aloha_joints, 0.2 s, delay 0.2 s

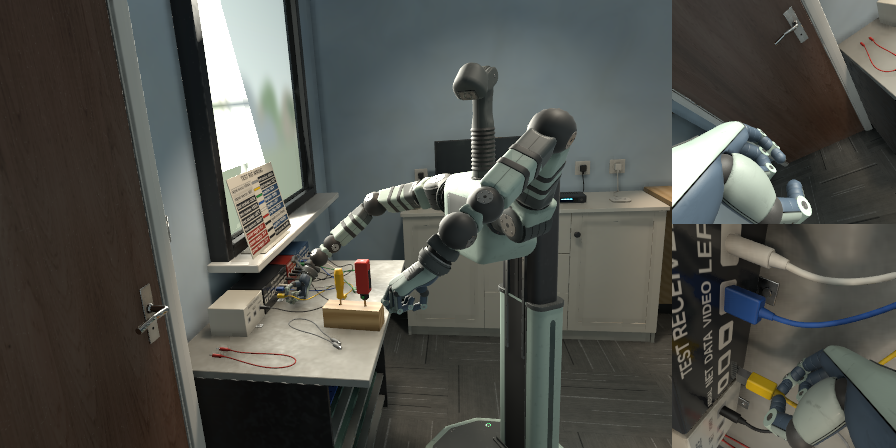R joints 69 63 68 61 -3 -27 83, 596 -437 50, 88 48 -3, -4 1 -100, 0, tips 15 31 90, 16 45 91, 6 38 53, -8 36 46. L joints 169 34 -23 107 -7 -26 -39, 477 381 307, -3 -17 -99, -99 16 0, 13, tips 14 -21 91, 14 -58 92, 6 -37 62, -8 -34 56. Torso joints 733. Base. Camera 837 1228 739, -26 -93 -25, -96 28 -8
[2.954, 0.592, -0.397, 1.875, -0.122, -0.449, -0.676, 0.17, 0.014, -0.021, 0.091, 0.014, -0.058, 0.092, 0.006, -0.037, 0.062, -0.008, -0.034, 0.056, 1.199, 1.107, 1.184, 1.073, -0.048, -0.464, 1.449, 0.00, 0.015, 0.031, 0.090, 0.016, 0.045, 0.091, 0.006, 0.038, 0.053, -0.008, 0.036, 0.046, 0.733, 0.000, 0.000, 0.000]

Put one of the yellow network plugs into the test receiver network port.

[2.953, 0.592, -0.396, 1.874, -0.122, -0.449, -0.676, 0.17, 0.014, -0.021, 0.091, 0.014, -0.058, 0.092, 0.006, -0.036, 0.062, -0.009, -0.034, 0.056, 1.159, 1.059, 1.206, 0.951, -0.079, -0.566, 1.479, 0.00, 0.015, 0.036, 0.088, 0.017, 0.039, 0.088, 0.006, 0.038, 0.053, -0.008, 0.036, 0.047, 0.733, 0.000, 0.000, 0.000]
